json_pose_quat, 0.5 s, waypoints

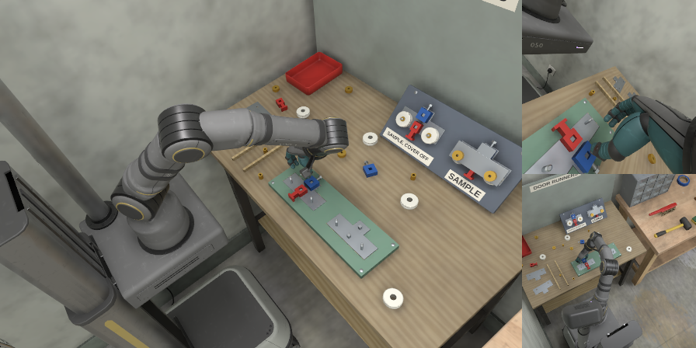R 423 -102 77, -1 0 -100, -8 100 0, 38, tips 13 13 104, 18 64 105, 4 65 105. Base. Camera 70 -662 891, 25 59 -77, 80 -57 -17
{"arm": {"position": [0.423, -0.102, 0.077], "rotation": [0.006, 0.042, -0.999, 0.002], "gripper": 0.038, "thumb": [0.013, 0.013, 0.104], "index": [0.018, 0.064, 0.105], "middle": [0.004, 0.065, 0.105]}, "base": [0.000, 0.000, 0.000]}

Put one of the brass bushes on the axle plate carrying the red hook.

{"arm": {"position": [0.361, -0.003, 0.063], "rotation": [-0.002, 0.364, -0.931, 0.003], "thumb": [0.013, 0.014, 0.104], "index": [0.017, 0.064, 0.105]}}
